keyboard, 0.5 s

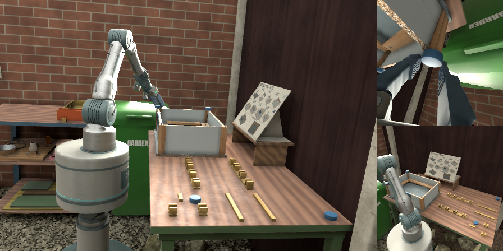R -191 360 2102, 38 77 51, -79 0 61, 42. Base. Camera 1312, 2 23 97, 100 -7 0

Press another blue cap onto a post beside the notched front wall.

> f1 w1 z18
